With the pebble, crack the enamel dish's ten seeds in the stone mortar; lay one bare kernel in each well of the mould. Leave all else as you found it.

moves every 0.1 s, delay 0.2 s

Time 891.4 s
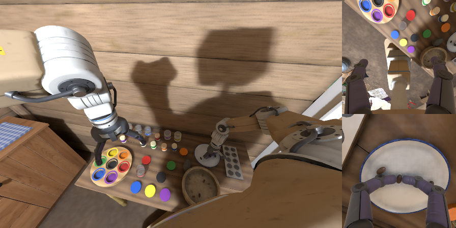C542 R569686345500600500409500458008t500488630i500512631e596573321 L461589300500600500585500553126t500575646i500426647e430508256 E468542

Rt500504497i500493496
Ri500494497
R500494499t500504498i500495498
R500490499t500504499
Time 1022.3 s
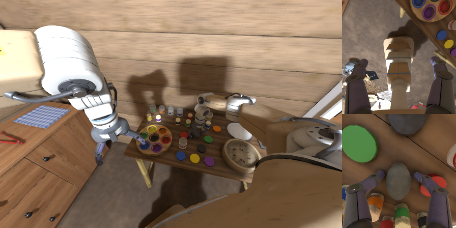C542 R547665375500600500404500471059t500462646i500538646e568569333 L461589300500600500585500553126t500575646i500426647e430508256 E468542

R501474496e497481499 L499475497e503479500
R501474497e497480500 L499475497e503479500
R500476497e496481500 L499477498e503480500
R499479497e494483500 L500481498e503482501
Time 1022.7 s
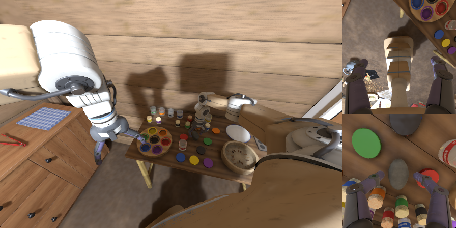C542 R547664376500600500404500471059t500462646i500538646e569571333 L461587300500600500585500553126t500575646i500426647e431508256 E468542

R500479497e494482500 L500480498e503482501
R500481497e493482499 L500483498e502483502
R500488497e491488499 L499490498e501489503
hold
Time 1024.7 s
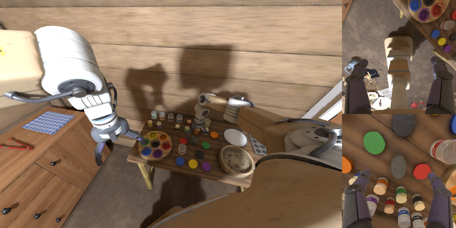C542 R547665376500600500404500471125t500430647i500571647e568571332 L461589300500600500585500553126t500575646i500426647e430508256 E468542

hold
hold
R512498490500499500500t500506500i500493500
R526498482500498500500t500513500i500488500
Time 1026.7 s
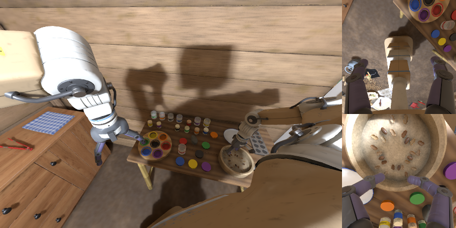C542 R600669344500600500410500457037t500467634i500521631e616557311 L461589301500600500585500553126t500575646i500426647e430508256 E468542

Rt500505500
R499498499t500505500
Rt500507500
R500499499t500506500i500499500
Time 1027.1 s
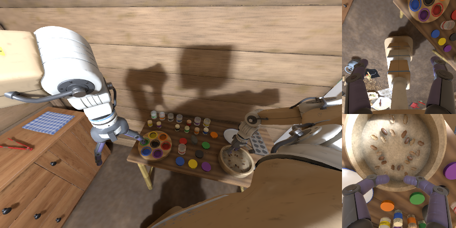C542 R600669344500600500410500457024t500475630i500516631e616557311 L461589301500600500585500553126t500575646i500426647e430508256 E468542

Rt500505500
Rt500504500
Rt500501500
Rt500502498i500494497
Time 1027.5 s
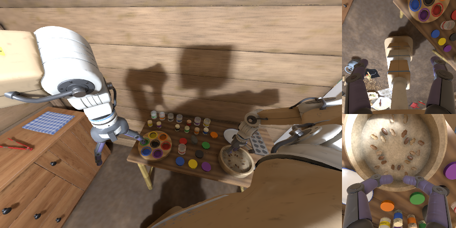C542 R600669345500600500410500457017t500481630i500515631e616557311 L461589301500600500585500553126t500575646i500426647e430508256 E468542

Rt500502500i500500501
Rt500503499i500496498
Rt500501501i500503501
hold
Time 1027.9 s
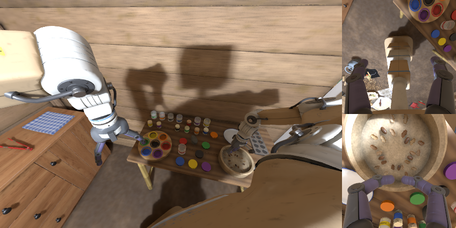C542 R600669345500600500410500457011t500484629i500512630e616557311 L461589301500600500585500553126t500575646i500426647e430508256 E468542

Rt500500501
R501505495
R504516490
R505521489
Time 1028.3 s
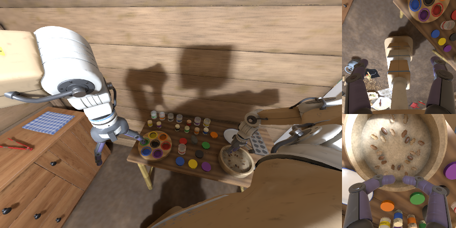C542 R600669345500600500410500457013t500485630i500514630e616557311 L461589301500600500585500553126t500575646i500426647e430508256 E468542

R504521491
R503517494
R500511497
R498505501
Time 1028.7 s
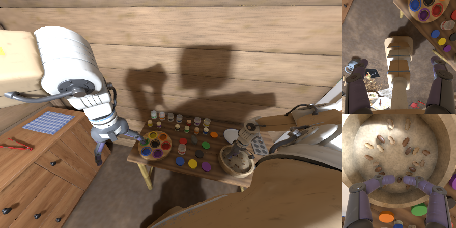C542 R602677341500600500410500457013t500485630i500514630e614562310 L461589301500600500585500553126t500575646i500426647e430508256 E468542

R496501505
R495499507
R495499507
R497498505
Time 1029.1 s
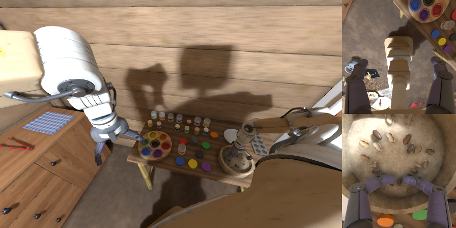C542 R601681343500600500410500457013t500485630i500514630e613566311 L461589301500600500585500553126t500575646i500426647e430508256 E468542

hold
hold
Rt500503500i500498501
Rt500506500i500496501
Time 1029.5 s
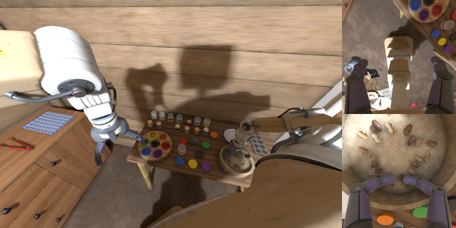C542 R600681345500600500410500457013t500485630i500514630e611567311 L461589301500600500585500553126t500575646i500426647e430508256 E468542

Ri500495500
Rt500504500i500495500
Rt500504500i500494500
Rt500500499i500498499
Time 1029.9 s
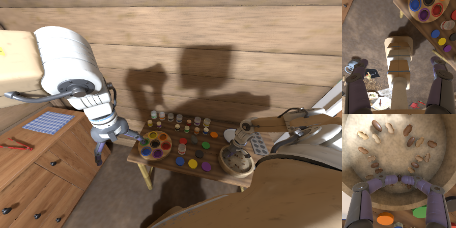C542 R600681345500600500410500457004t500490630i500511631e611567312 L461589301500600500585500553126t500575646i500426647e430508256 E468542

Rt500501498i500496497
Rt500501497i500495496
Rt500503498i500495497
R499496499t500504498i500494497
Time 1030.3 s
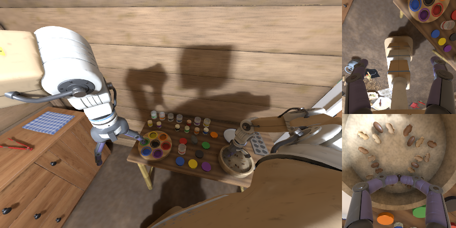C542 R600681345500600500410500457002t500490630i500509631e611567312 L461589301500600500585500553126t500575646i500426647e430508256 E468542

R500492499t500505498
R500486498i500493496
R500481498t500505497i500492495
R500484498
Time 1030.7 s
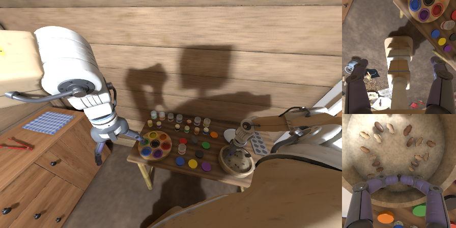C542 R600679345500600500410500457002t500490630i500509631e612566311 L461589301500600500585500553126t500575646i500426647e430508256 E468542

hold
hold
hold
hold
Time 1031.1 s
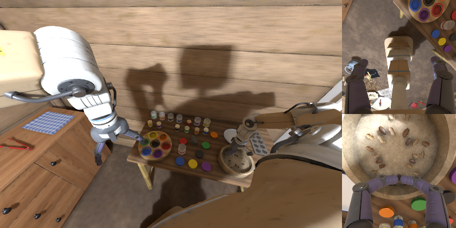C542 R600675345500600500410500457002t500491630i500509631e614562311 L461589301500600500585500553126t500575646i500426647e430508256 E468542

R498491492500508500500
R496485485500515500500
R496484483500516500500
R496486485500514500500
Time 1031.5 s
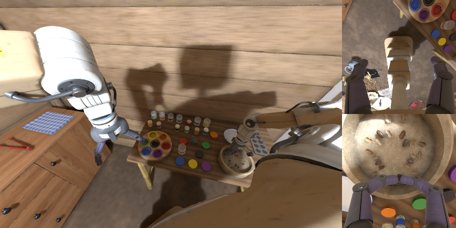C542 R600673343500600500407500464002t500491630i500509631e615561311 L461589300500600500585500553126t500575646i500426647e430508256 E468542

R498491491500508501500
hold
hold
R499499499500500500500
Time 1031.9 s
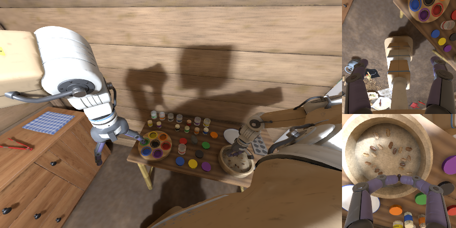C542 R599669338500600500402500480002t500491630i500509631e618554310 L461589301500600500585500553126t500575646i500426647e430508256 E468542

hold
hold
hold
B500494500
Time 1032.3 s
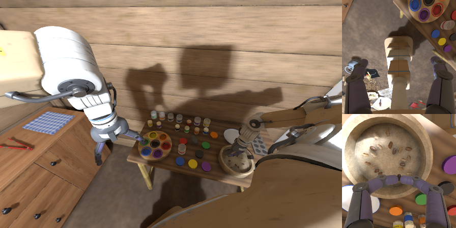C542 R599669338500600500402500480002t500491630i500509631e617554310 L461589301500600500585500553126t500575646i500426647e430508256 E468542

B500486500
B500477500
B499469500
B499462501
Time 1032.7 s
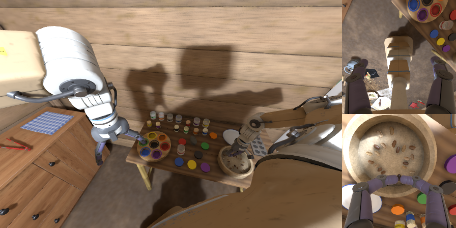C542 R600669339500600500402500480002t500491630i500509631e618555310 L461589301500600500585500553126t500575646i500426647e430508257 E468542

B499457501
B499452500
B499447500
B499445501
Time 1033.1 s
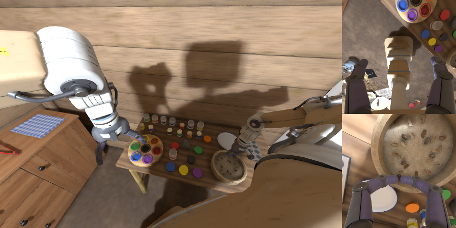C542 R599669338500600500402500480002t500491630i500509631e615555309 L461589301500600500585500553126t500575646i500426647e428508255 E468542

B499445501
B499445500
B499447500
B499450500
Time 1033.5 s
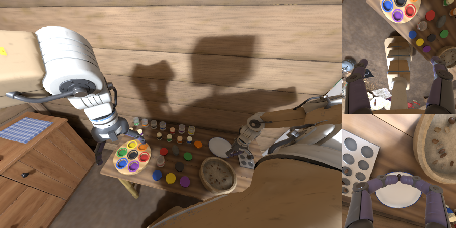C542 R599669338499600500402499480002t500491630i500509631e615555308 L461589301500600500585500553126t500575646i500426647e427508255 E468542

B499455500
B499462501
B499469501
B500477500
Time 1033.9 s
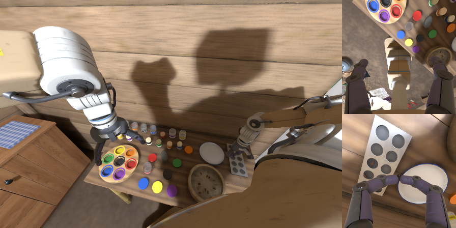C542 R598669338499600500402499480002t500491630i500509631e617554309 L460589300500600500585500553126t500575646i500426647e429508256 E468542

B500485500
hold
hold
hold
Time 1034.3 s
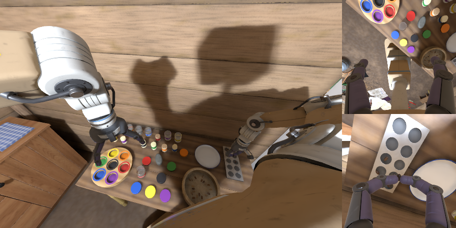C542 R598669338499600500402499480002t500491630i500509631e617554309 L460589300500600500585500553126t500575646i500426647e428508256 E468542

hold
hold
hold
hold
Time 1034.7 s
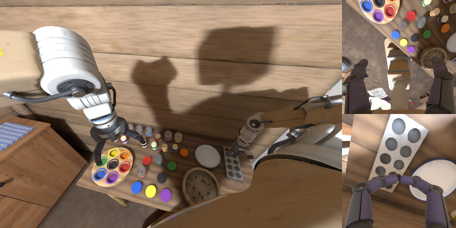C542 R599669338500600500402500480002t500491630i500509631e618554310 L461589301500600500585500553126t500575646i500426647e430508257 E468542

hold
R499510498
R499524498
R499530498
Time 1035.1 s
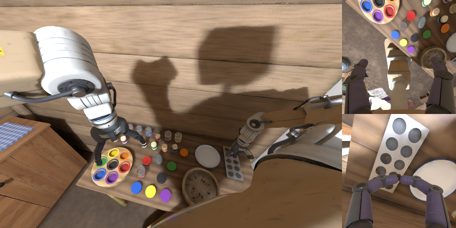C542 R599669338500600500402500480002t500491630i500509631e617555310 L461589301500600500585500553126t500575646i500426647e430508256 E468542

R500529498
R500522498
R499513498
R499505498
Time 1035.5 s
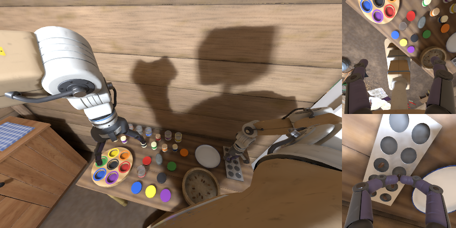C542 R598683338499600500402499480002t500491630i500509631e614565309 L461589301500600500585500553126t500575646i500426647e430508256 E468542

hold
hold
hold
hold
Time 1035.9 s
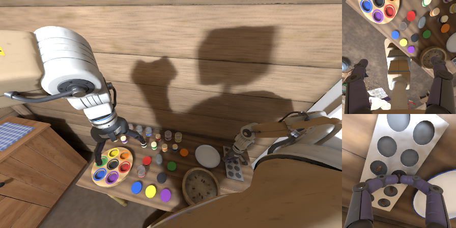C542 R598686338499600500402499480002t500491630i500509631e612569309 L461589301500600500585500553126t500575646i500426647e430508256 E468542

R500498499
hold
R500498499
hold
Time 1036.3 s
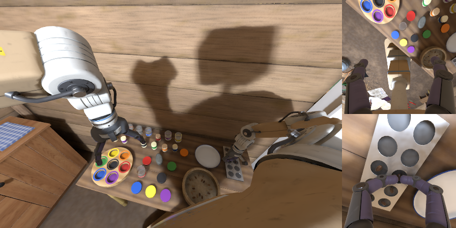C542 R599685338500600500402500480002t500491630i500509631e612569309 L461589301500600500585500553126t500575646i500426647e430508256 E468542

hold
hold
hold
hold
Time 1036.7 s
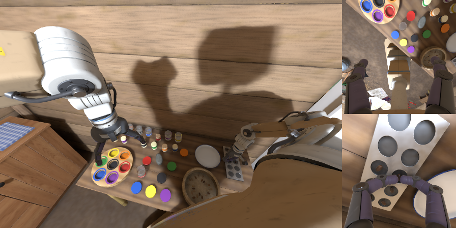C542 R599685338499600500402500480002t500491630i500509631e612569309 L461589301500600500585500553126t500575646i500426647e430508256 E468542

hold
hold
hold
hold
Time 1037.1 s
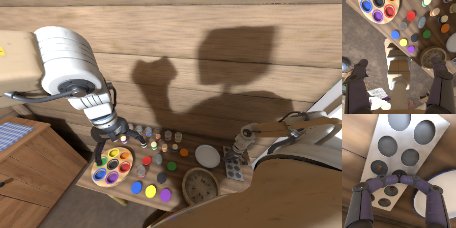C542 R599685338499600500402500480002t500491630i500509631e612569309 L461589301500600500585500553126t500575646i500426647e430508256 E468542

hold
hold
hold
hold
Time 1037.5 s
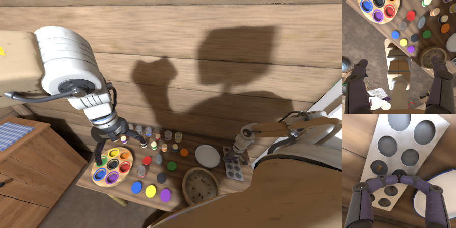C542 R599685338500600500402500480002t500491630i500509631e612569309 L461589301500600500585500553126t500575646i500426647e430508256 E468542

hold
hold
hold
hold
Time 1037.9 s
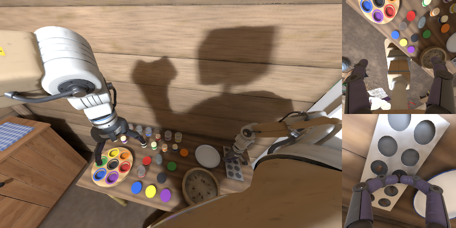C542 R599685338499600500402500480002t500491630i500509631e612569309 L461589301500600500585500553126t500575646i500426647e430508256 E468542

hold
hold
hold
hold
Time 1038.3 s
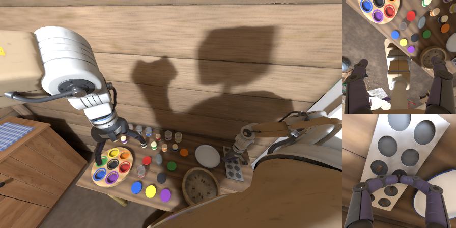C542 R599685338499600500402500480002t500491630i500509631e612569309 L461589301500600500585500553126t500575646i500426647e430508256 E468542

hold
hold
hold
hold
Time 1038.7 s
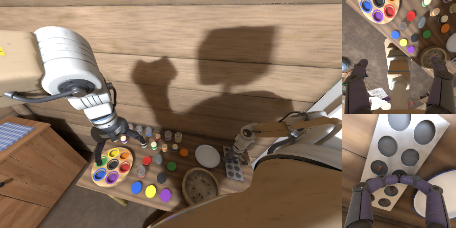C542 R599685338499600500402500480002t500491630i500509631e612569309 L461589301500600500585500553126t500575646i500426647e430508256 E468542

hold
hold
hold
hold
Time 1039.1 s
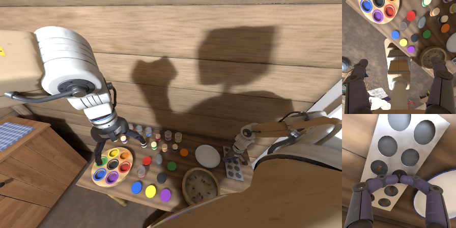C542 R599685338499600500402500480002t500491630i500509631e612569309 L461589301500600500585500553126t500575646i500426647e430508256 E468542

hold
hold
hold
hold
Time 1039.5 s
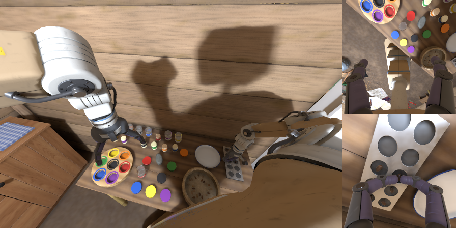C542 R599685338499600500402500480002t500491630i500509631e612569309 L461589301500600500585500553126t500575646i500426647e430508256 E468542

hold
hold
hold
Rt500503499i500494497
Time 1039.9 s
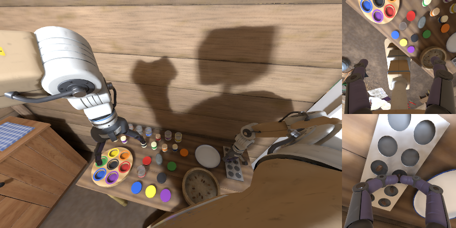C542 R599685338499600500402500480002t500491630i500509631e612569309 L461589301500600500585500553126t500575646i500426647e430508256 E468542

Rt500501499i500499499
R500498499t500498500i500502500
Rt500496500i500504500
Rt500495500i500505500
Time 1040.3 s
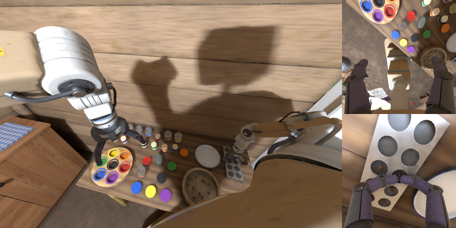C542 R599685338500600500402500480002t500490630i500509631e612569309 L461589301500600500585500553126t500575646i500426647e430508256 E468542

hold
hold
hold
hold
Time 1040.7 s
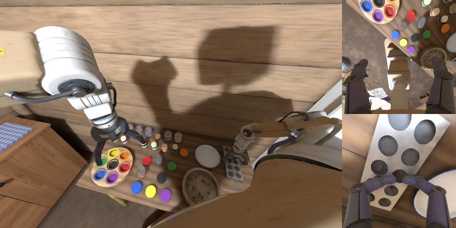C542 R599685338499600500402500480012t500486630i500514631e612569309 L461589301500600500585500553126t500575646i500426647e430508256 E468542

hold
R499494498
R497484495500499500500
R490477489500496500500
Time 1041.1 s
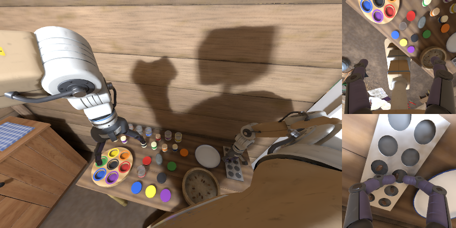C542 R599685338499600500402500480012t500485630i500514631e612569309 L461589301500600500585500553126t500575646i500426647e430508256 E468542

R477475478500490500500
R466478467500484500500
R460484460500478500500
R458489458500475500500
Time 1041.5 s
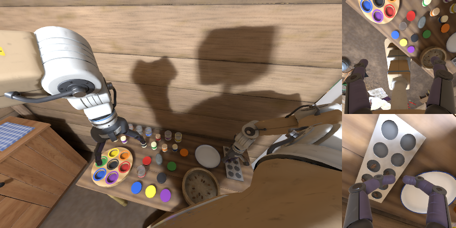C542 R591676332500600500405500469012t500485630i500514631e615562309 L461589301500600500585500553126t500575646i500426647e430508256 E468542

R456492456499473500500
R456494457499473500500
R457496458500475500500
R458497460500477500500
